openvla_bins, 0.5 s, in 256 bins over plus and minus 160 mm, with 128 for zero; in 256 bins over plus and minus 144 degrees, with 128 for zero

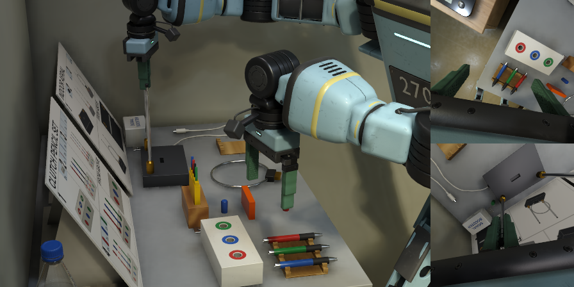R -172 -147 1759, 2 91 41, -21 41 -89, 7. L 95 76 1259, 0 91 41, -45 -37 82, 110. Base. Camera 795, 0 -91 -41

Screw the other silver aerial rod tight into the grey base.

129 128 128 129 176 151 11 128 128 128 128 128 128 255 128 128 128
